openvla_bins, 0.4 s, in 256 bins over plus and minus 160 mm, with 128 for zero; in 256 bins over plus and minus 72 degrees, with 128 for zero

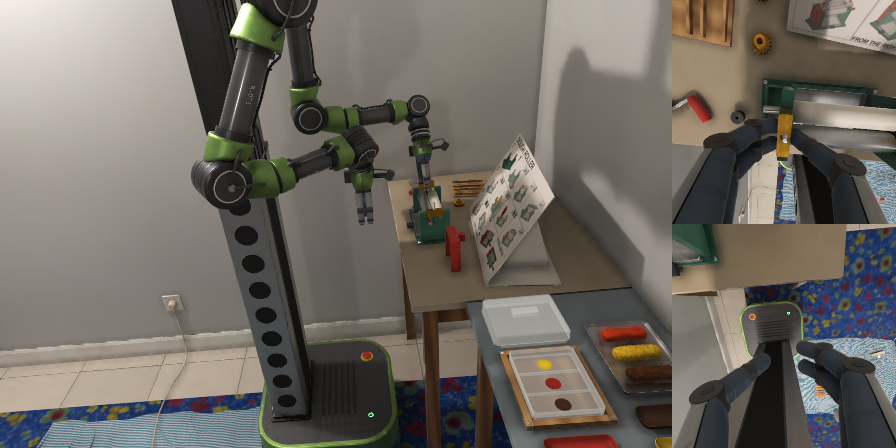R 80 -24 1352, 11 88 47, -1 47 -88, 28, tips 0 -24 146, 12 22 147, -12 22 147. L 293 -137 1631, 18 84 52, -1 53 -85, 9, tips 0 13 145, 12 -13 146, -12 -12 147. Base. Camera 1659, -12 -86 -50

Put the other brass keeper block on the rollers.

128 128 128 128 128 128 58 128 128 128 128 128 128 128 128 128 130 132 131 127 126 132 0 128 128 128 128 128 128 128 128 128 128 128 128
